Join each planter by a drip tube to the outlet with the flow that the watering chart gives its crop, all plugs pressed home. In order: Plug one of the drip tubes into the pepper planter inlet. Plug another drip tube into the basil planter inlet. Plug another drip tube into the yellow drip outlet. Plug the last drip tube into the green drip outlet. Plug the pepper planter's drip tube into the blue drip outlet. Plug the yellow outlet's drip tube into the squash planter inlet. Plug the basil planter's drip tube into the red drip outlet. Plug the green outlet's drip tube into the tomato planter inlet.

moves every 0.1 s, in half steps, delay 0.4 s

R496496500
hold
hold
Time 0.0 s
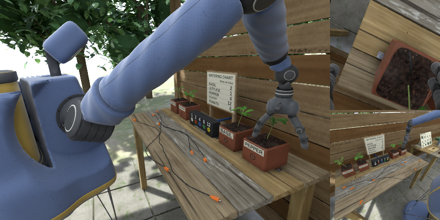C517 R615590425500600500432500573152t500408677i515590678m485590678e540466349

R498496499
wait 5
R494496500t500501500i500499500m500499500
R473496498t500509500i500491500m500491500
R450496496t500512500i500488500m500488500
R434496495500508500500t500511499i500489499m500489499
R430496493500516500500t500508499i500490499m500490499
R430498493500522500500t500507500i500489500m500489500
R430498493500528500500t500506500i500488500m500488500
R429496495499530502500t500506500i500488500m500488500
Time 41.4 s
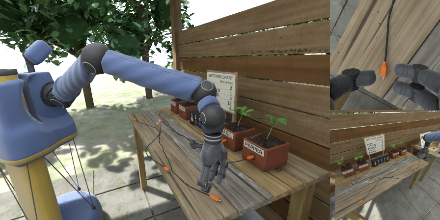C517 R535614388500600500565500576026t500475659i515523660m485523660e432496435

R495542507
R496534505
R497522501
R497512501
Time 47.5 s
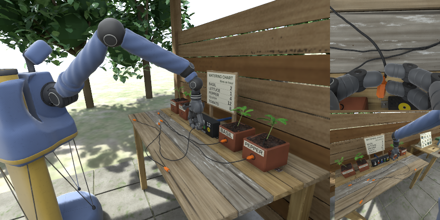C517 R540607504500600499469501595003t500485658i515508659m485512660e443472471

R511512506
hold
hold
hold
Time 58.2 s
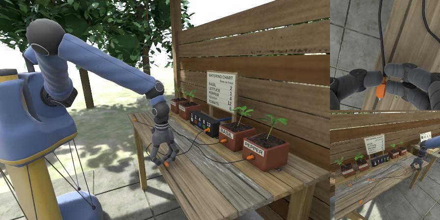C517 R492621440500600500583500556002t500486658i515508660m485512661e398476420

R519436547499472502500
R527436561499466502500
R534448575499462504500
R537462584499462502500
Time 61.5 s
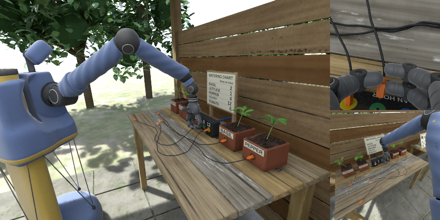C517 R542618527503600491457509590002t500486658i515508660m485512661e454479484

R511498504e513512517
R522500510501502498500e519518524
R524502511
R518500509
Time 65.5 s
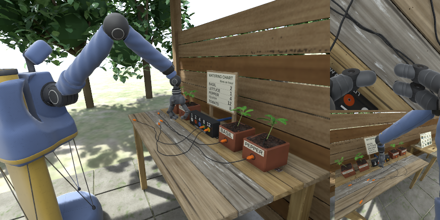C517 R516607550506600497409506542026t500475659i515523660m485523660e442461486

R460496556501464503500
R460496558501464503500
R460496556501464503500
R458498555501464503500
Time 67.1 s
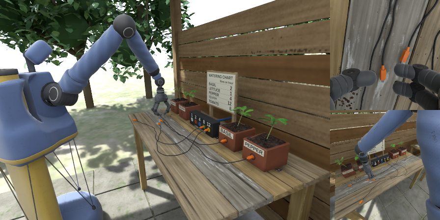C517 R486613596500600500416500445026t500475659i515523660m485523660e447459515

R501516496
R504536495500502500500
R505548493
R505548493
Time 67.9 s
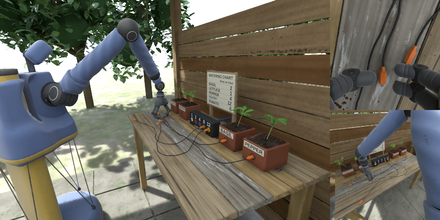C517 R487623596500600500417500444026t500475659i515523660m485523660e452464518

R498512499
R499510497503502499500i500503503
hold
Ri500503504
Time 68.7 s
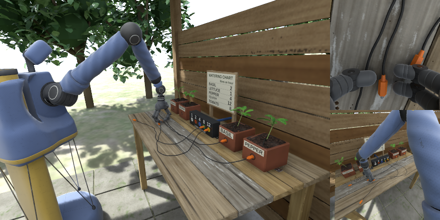C517 R487628596499600499417498445025t500475659i515522658m485523660e454467520

R498500495
R495502496
Ri500502501
hold
Ri500502500
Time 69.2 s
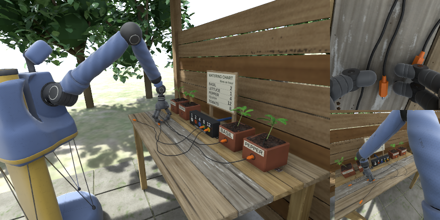C517 R488627595499600499416499445026t500475659i515524662m485523660e454467519

Rt500504500i500495499m500496500
R496500499t500505500i500494499m500495500
R496498499i500494499m500495500
Rt500503500i500494499m500495500
Rt500503500i500495500m500495500
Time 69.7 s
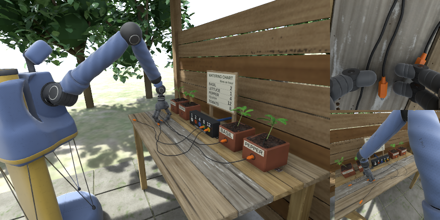C517 R488628595499600500416499445025t500476659i515523661m485523660e454467518

Rt500503500i500495500m500495500
Rt500503500i500496500m500495500
Rt500504500i500495500m500495500
Rt500504500i500496501m500495500
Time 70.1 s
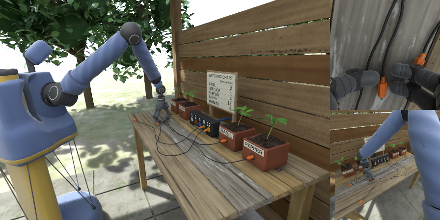C517 R488627595500600500416500445014t500480659i515517660m485517660e454467518

Rt500504500i500496501m500495500
Rt500501500i500496501m500499500
Rt500505496i500497498m500496497
Rt500513492i500491494m500490494
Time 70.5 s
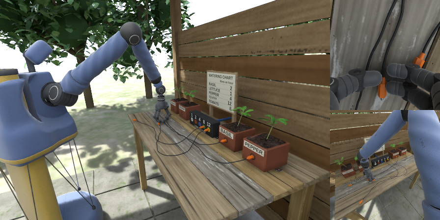C517 R488628595500600500416500445004t500484659i515511659m485511660e454467518

Rt500517489i500488492m500485492
Rm500486493
Rt500515490m500486493
R498494499t500514491i500492495m500487493
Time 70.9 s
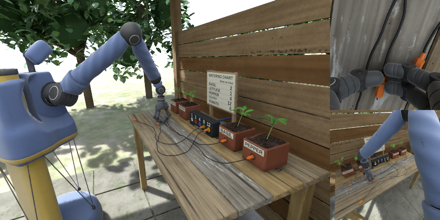C517 R487628595500600500416500445000t500487658i515506659m485509659e454467518

R498490499t500511493i500494497m500489495
R498484499t500507496i500496499m500492497
R498480499i500497499
R498476499
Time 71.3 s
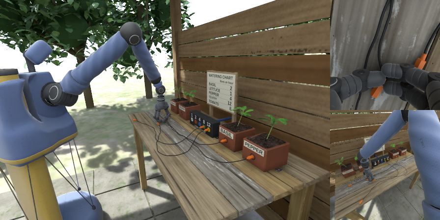C517 R487628595500600500416500445000t500489658i515504658m485508660e454467518

R496468499t500507496m500493497
R496464499t500504498i500499500m500495498
R498474499
hold
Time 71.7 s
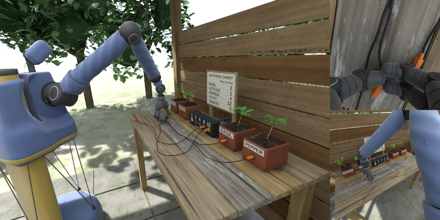C517 R488624595500600500416500445000t500489659i515504659m485508660e453465516

hold
hold
hold
R503476486500508500500e495494492
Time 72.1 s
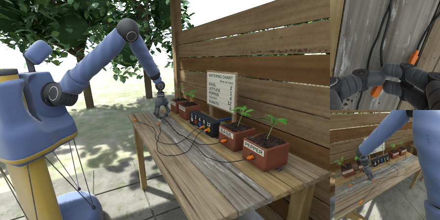C517 R488620595500600501416500445000t500489660i515504660m485508661e451463515

R512458474500518500500
R519448465501528498500
R523450461499534497500
R527458457499536497500
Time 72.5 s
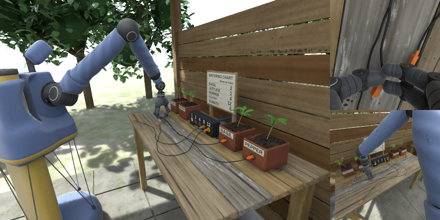C517 R488619594500600500415500447000t500489660i515504660m485508661e450462514

R528464453499536497500
R530474447499536497500
R531480445499536497500
R533488446499536497500
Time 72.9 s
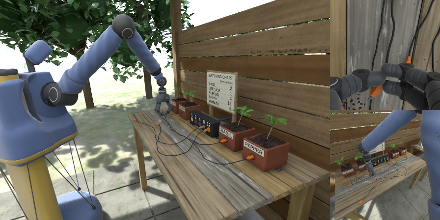C517 R493609586501600501406501467000t500489660i515504659m485507661e446459505

R533492444497534497500
R533496444497536497500e501510479
R533496446497536497500t500505497i500499499
R533496444497536497500m500494498
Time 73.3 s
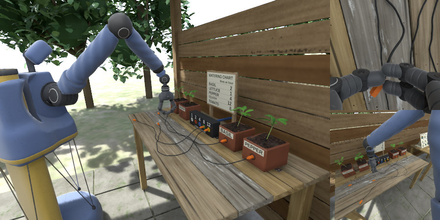C517 R500605575503600500400503493000t500489660i515504659m485507661e445460495

R533496444497536497500t500506496i500498499m500494497
R533498444499536497500i500498499
R533498444499536497500t500507496m500493497
R533496444497534497500t500507495i500497498m500493496
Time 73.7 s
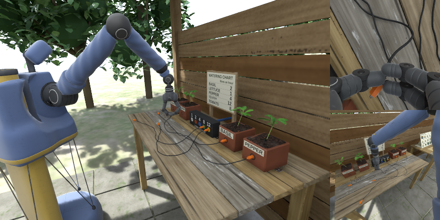C517 R508605563504600498402504519000t500489659i515503659m485507661e444462490

R533498444497536497500t500508495
R536500447497536497500m500493496
R540506451496536499500t500505497i500499500m500495497
R545516459496536499500t500503498i500501501m500496498
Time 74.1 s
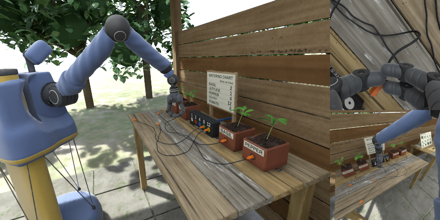C517 R515605552504600496410506543000t500490659i515503658m485507661e444465484

R547526471496534499500e534538517
R549534484496530499500e540544525
R544536495499524497500e540546525
R535534502499514497500e537546522
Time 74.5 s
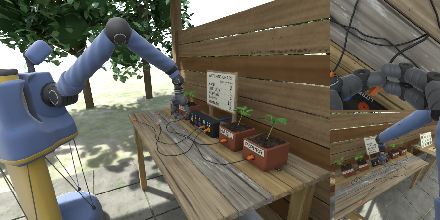C517 R524607542504600493424507565000t500490659i515503659m485507661e446469481

R526526505e528534521
R511514504
hold
hold
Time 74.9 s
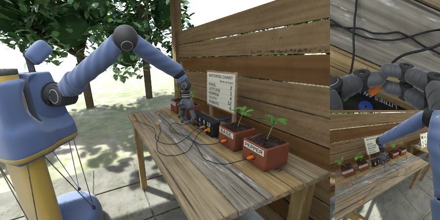C517 R534615540503600491437509577000t500490659i515503659m485507661e453477486

hold
hold
hold
R488498515502494501500
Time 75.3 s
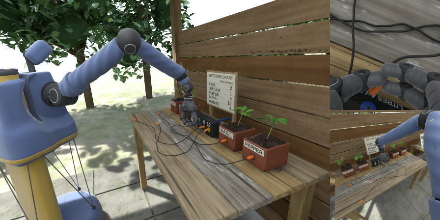C517 R536618540503600491437509577000t500490659i515503659m485507661e455478487

R476498531502490501500
R466500547504486501500
R461500554504482501500
R457502559506480502500
R457502559506480502500
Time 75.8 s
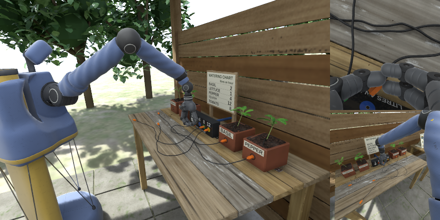C517 R535618542503600492435508576000t500490659i515503659m485507661e455478488

R457502559506480502500
R457504559506480502500
R460508558505482504500
R463514554505482504500
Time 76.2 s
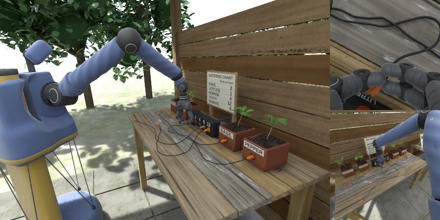C517 R528619552503600494427506568000t500490659i515503659m485507661e455478489

R474526535505484504500e516520519
R485534518506486502500
R494528504
R497516501
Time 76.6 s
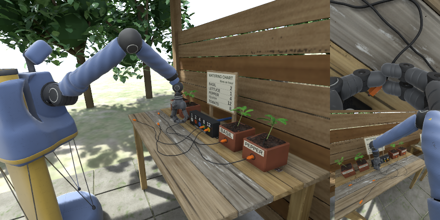C517 R520620565502600498418503557000t500490659i515503659m485507661e456478492

R496504499
hold
hold
hold
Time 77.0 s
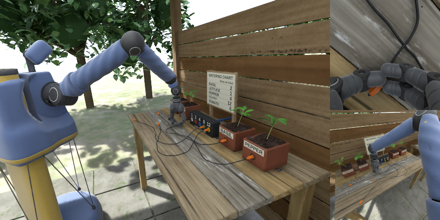C517 R517627570500600500413500550000t500490659i515503659m485507661e459482494

hold
hold
Rt500499499i500504501m500500499
Rt500491500i500513501m500509499
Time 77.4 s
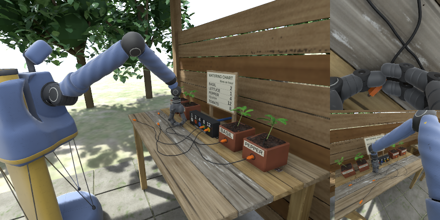C517 R516628570500600500413500550000t500490659i515503659m485507661e459482494

Rt500486500i500517501m500513499
Rt500487501i500518501m500514500
Rt500493500i500511501m500510500
hold
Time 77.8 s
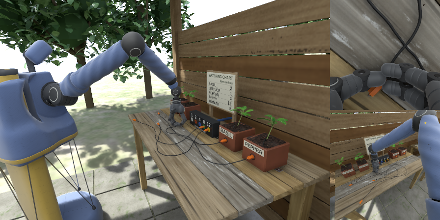C517 R516628570500600500413500550000t500489659i515504659m485507660e459482494

Ri500501500
hold
hold
hold
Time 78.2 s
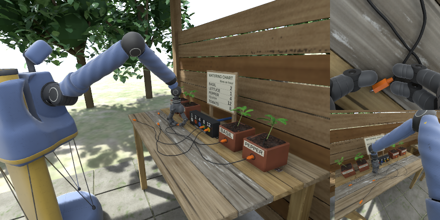C517 R516628570500600500413500550024t500476659i515523660m485522660e459482494

hold
R498496499
R500486500
R501476503
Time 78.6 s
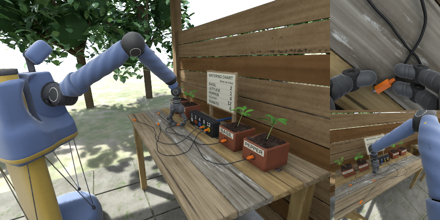C517 R516628570500600500413500550025t500475659i515523660m485523660e459482494

R503470503500508500500
R503470503500518500500
R506468502500528500500
R506468502500536500500
R506470502500538500500
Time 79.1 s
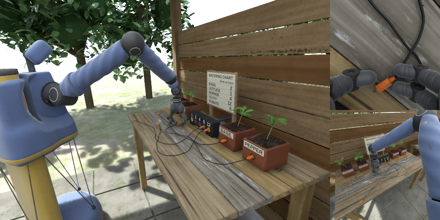C517 R517626570500600500413500550025t500475659i515523660m485523660e458481494

R504470501498538499500
R503470503498534499500
R502470505500526500500
R499480502500516500500
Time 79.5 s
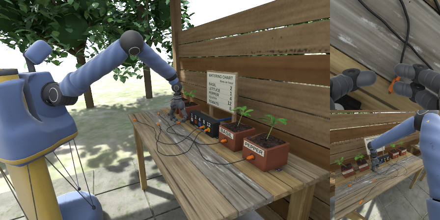C517 R518619571500600501426500568025t500475659i515523660m485523660e458481492

R498490499
hold
hold
R493496512500504500500
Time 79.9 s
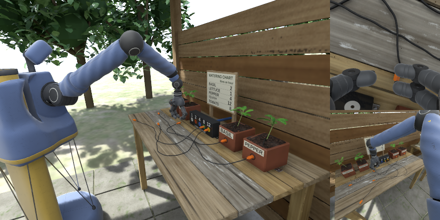C517 R520614572500600500443500582025t500475659i515523660m485523660e457481491

R488496527500510500500
R484496537500514500500
R486496533500514500500
R489496519
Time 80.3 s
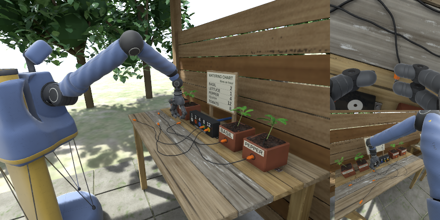C517 R520614572500600500444500583025t500475659i515523660m485523660e458481492

R493496506500504500500
hold
hold
R492516497
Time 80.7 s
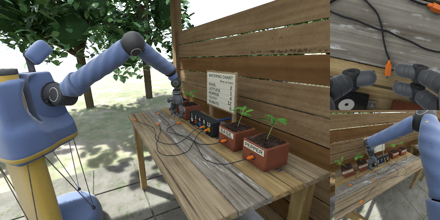C517 R517614579500600500451500587025t500475659i515523660m485523660e459481495

R486534497
R487546495502502501500e515530501
R489544496
R491542497
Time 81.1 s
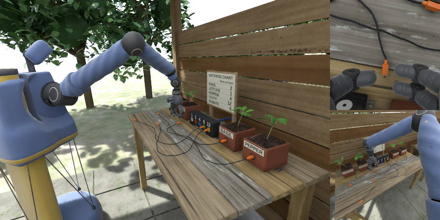C517 R517614579500600500453500588025t500475659i515523660m485523660e459482495

R494536498
R498524499
R497512501
R496504500
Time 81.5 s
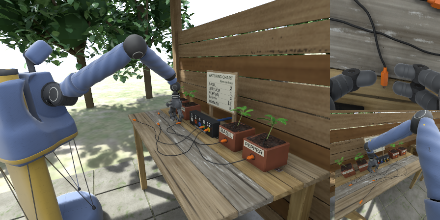C517 R515623579500600500454500589025t500475659i515523660m485523660e461486495

R496500499
hold
Rt500499500
Rt500504500i500496500m500496500
